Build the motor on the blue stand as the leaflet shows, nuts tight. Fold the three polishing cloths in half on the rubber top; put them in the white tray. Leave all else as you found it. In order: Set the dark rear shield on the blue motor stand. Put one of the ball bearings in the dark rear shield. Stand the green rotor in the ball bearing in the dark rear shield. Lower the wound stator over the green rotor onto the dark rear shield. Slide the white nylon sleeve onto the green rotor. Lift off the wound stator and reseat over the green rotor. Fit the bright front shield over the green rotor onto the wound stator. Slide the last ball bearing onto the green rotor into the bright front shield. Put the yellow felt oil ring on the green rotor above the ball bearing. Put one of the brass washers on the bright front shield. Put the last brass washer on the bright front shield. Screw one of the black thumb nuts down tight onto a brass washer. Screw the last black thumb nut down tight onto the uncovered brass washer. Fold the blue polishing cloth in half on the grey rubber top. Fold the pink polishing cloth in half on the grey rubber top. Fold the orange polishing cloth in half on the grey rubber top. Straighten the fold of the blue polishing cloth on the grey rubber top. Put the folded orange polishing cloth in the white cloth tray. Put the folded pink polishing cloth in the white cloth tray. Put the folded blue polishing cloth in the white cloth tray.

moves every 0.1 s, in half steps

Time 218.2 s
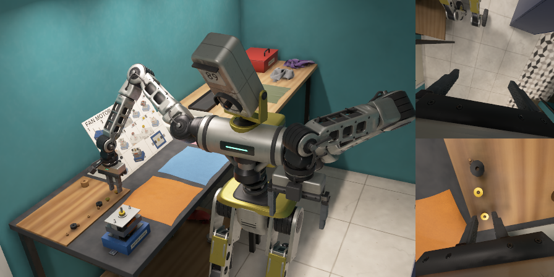C528 R388738587500600500412500547031e424628616 L540663438500600500589500454110e604610473

R500510500
hold
hold
hold
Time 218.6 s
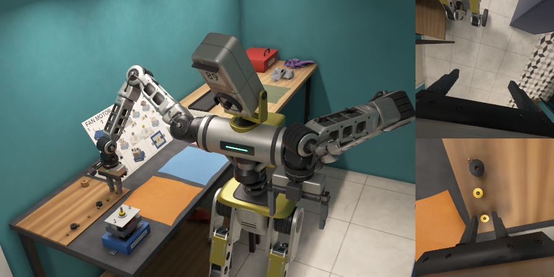C528 R388740587500600500412500547031e424629616 L540663438500600500589500454110e604610473

R500500500500500500497
hold
R500500500500500500497
hold
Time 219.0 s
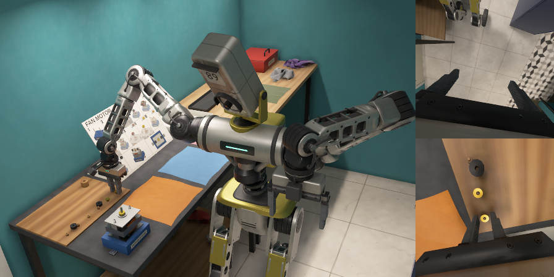C528 R388740587500600500412500547025e424629616 L540663438500600500589500454110e604610473

R500500500500500500497
hold
R500500500500500500497
hold
